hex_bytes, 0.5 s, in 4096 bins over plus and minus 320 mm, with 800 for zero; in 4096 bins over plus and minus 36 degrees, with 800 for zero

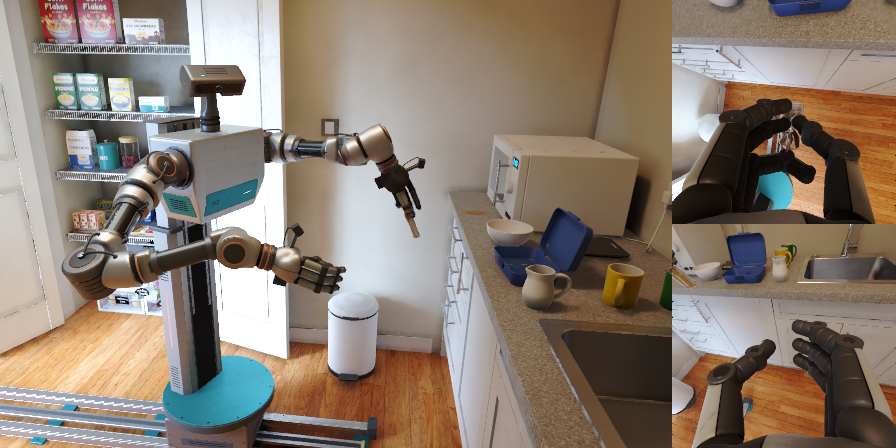R 4 465 1002, 94 31 13, 14 1 -99, 19, tips 0 -19 145, 23 18 146, 0 17 146, -23 18 147. L 223 403 1324, 48 86 15, -6 20 -98, 1, tips 0 19 145, 23 -1 142, 0 0 141, -23 22 98. Base. Camera 1493, 0 32 95, 100 -1 0

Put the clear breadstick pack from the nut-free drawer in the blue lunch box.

800800800800800800D87800800800800800800800800800800800800800800800800800800FF1800800800800800800800800800800800800836816801
